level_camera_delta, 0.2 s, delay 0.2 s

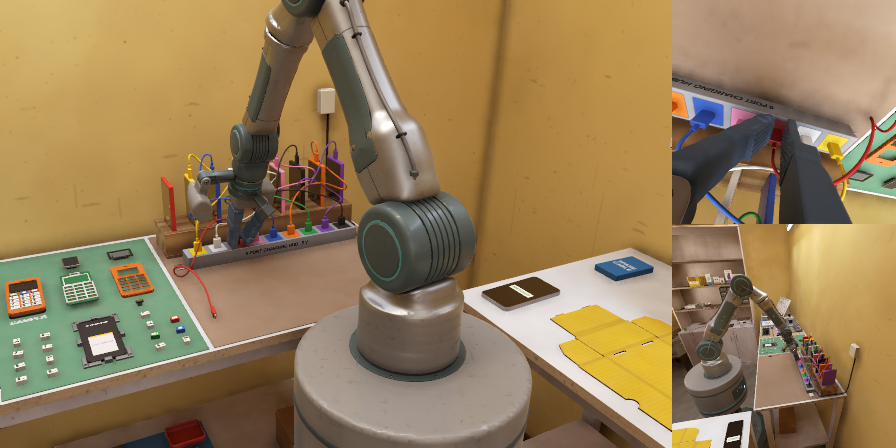R -201 575 1259, -21 95 25, -87 -6 -50, 14. Base. Camera 622, 1 39 92, 100 -3 0

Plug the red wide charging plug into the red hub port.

R500501500500500500515 B500500500
